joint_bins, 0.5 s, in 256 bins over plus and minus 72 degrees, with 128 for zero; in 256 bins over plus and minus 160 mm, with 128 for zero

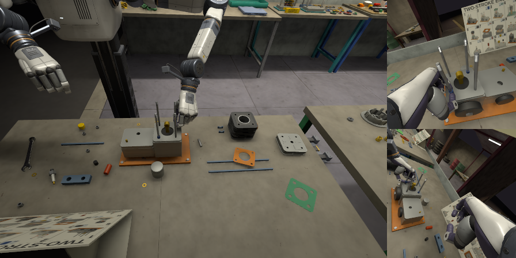R joints 79 29 -82 116 46 -58 50, 511 59 287, 18 19 -97, 68 68 26, 10, tips 18 30 106, 18 65 108, 6 44 74, -10 40 66, -22 39 59. L joints 25 86 -57 111 49 -19 65, 482 382 117, 12 -38 -92, -98 -17 -5, 1, tips 18 -34 106, 19 -56 108, 6 -45 63, -10 -42 57, -22 -42 51. Torso joints 730. Base. Camera 993 387 626, -69 9 -72, 8 100 5

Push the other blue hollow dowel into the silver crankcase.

128 128 128 128 128 128 128 25 128 128 128 128 128 128 128 128 128 128 128 128 128 128 128 128 128 128 128 128 128 128 17 128 131 128 127 123 128 128 129 131 128 128 130 128 128 128 128 128 128 128
